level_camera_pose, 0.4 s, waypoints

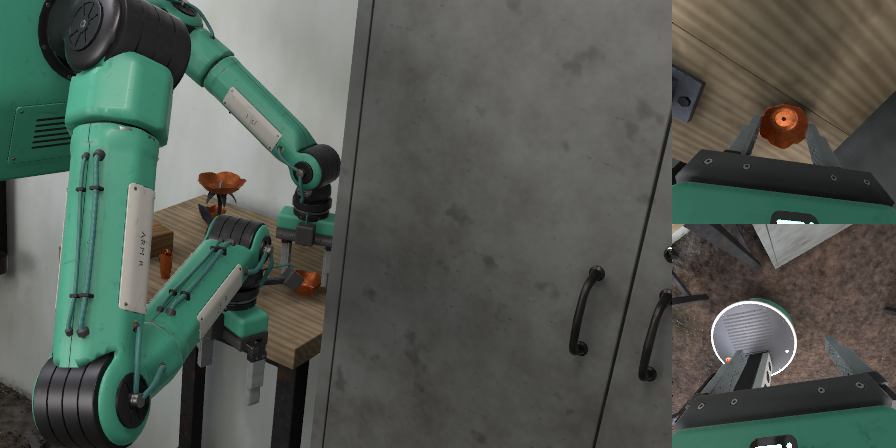R -78 766 1268, 0 100 0, 63 0 -77, 110. L 23 784 1667, 0 100 0, 98 0 -20, 62. Camera 819, 4 38 93, 99 -10 0
R480691567500600500563500423110 L506696667500600500598500480062

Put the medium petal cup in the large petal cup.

L504683668500600500598500480052
